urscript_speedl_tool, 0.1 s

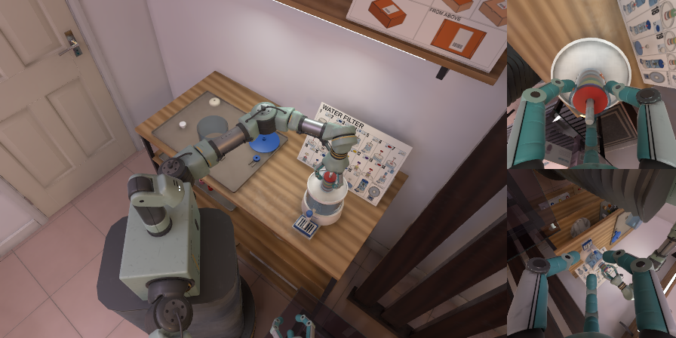R 85 969 179, -8 64 76, -6 -77 64, 40, tips 0 -28 147, 24 14 147, -24 14 147. L 279 1042 711, -1 100 0, 64 1 77, 53, tips 0 33 147, 31 -19 146, -30 -18 146. Base. Camera 1268, -1 81 59, 100 2 0

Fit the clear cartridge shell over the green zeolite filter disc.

speedl(in_tool([0.000, 0.000, 0.000, 0.00, 0.00, 0.00]), a=5) # right
rq_move(183) # right
set_thumb([0.000, 0.000, 0.000]) # right
set_index([0.000, 0.000, 0.000]) # right
set_middle([0.000, 0.000, 0.000]) # right
speedl(in_tool([0.012, 0.004, 0.007, 0.00, 0.00, 0.00]), a=5) # left
rq_move(187) # left
set_thumb([0.000, 0.000, 0.000]) # left
set_index([0.000, 0.000, 0.000]) # left
set_middle([0.000, 0.000, 0.000]) # left
set_base([0.000, 0.000, 0.00])
